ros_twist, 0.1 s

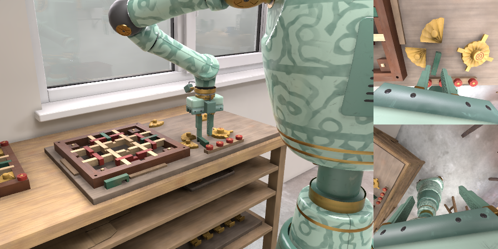R 346 -167 304, 0 0 -100, 0 -100 0, 110. L 296 316 65, 0 0 -100, 43 -90 0, 27. Base. Camera -698 349 438, 94 2 -33, 2 -100 -1

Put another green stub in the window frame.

right_twist: {linear: {x: 0.000, y: 0.000, z: 0.000}, angular: {x: 0.00, y: 0.00, z: 0.00}}
right_gripper: {position: 0.110}
left_twist: {linear: {x: 0.011, y: 0.010, z: -0.004}, angular: {x: 0.00, y: 0.00, z: 0.00}}
left_gripper: {position: 0.027}
cmd_vel: {linear: {x: 0.000, y: 0.000}, angular: {z: 0.00}}
